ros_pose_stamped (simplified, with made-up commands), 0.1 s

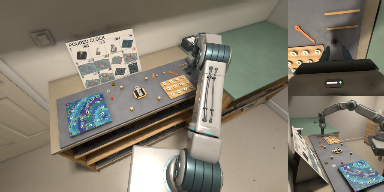R 728 -128 59, -1 0 -100, 48 -88 0, 40. Base. Camera -3 155 697, 59 4 -80, 7 -100 0
pose: {position: {x: 0.7283, y: -0.1279, z: 0.0585}, orientation: {x: -0.969, y: -0.248, z: 0.004, w: 0.001}}
gripper: {position: 0.0398}
base: {forward: 0.0000, left: 0.0000, turn_left: 0.000}

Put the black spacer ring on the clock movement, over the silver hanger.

pose: {position: {x: 0.7284, y: -0.1279, z: 0.0384}, orientation: {x: -0.969, y: -0.248, z: 0.004, w: 0.001}}
